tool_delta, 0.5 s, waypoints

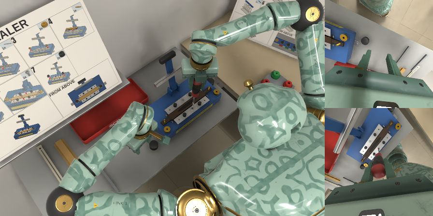R 123 860 573, 1 100 -2, 100 -1 4, 29. L -62 954 388, 0 100 0, -64 0 -77, 44. Base. Camera 1096, 1 87 49, 100 -1 0

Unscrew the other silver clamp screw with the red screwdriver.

R500501500502500637472 L500500500 B500500500
